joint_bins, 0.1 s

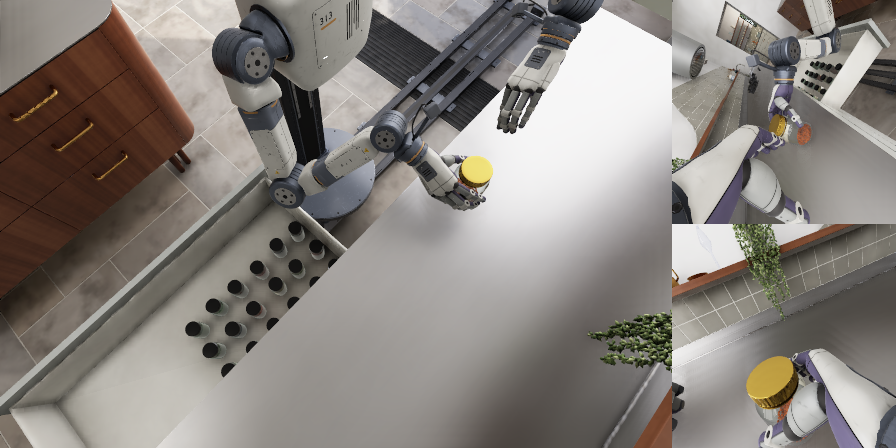R joints 22 13 -32 126 -5 -77 95, 561 -35 969, 51 67 -54, 81 -59 4, 93, tips 15 -7 124, 21 101 125, 4 101 125, -12 101 122, -27 97 106. L joints 87 53 -76 104 111 -58 -58, 547 125 1038, 38 -15 -91, 14 98 -10, 95, tips 15 8 124, 21 -100 126, 3 -103 125, -12 -102 121, -27 -100 105. Torso joints 650. Camera 623 -508 1750, -26 23 -94, 73 68 -4

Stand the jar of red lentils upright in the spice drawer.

139 126 127 127 135 112 119 247 128 128 128 128 128 128 128 128 128 128 128 128 128 128 128 121 145 126 142 107 150 149 253 128 128 128 128 128 128 128 128 128 128 128 128 128 128 128 128
